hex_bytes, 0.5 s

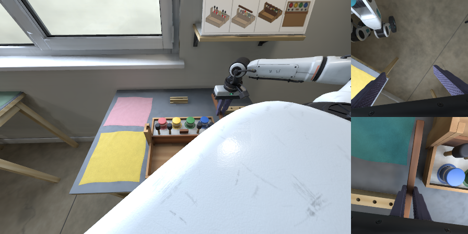R 246 480 432, 0 100 0, -100 0 -3, 17. L -457 291 -124, 0 100 0, -74 0 -67, 128. Base. Head -42 50. Camera 553, 0 77 64, 100 0 0

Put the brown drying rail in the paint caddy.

83C8133127F28078A8FFF800800800800800800000800800800800800
